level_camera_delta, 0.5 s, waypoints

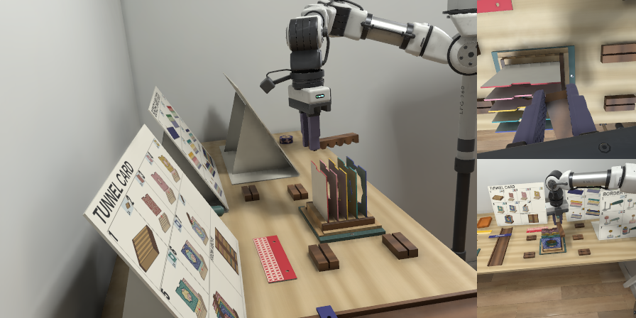R 130 266 957, 1 100 -1, -28 1 96, 24. Base. Camera 1235, -3 29 96, 100 9 0

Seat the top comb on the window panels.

R490518450500517501476
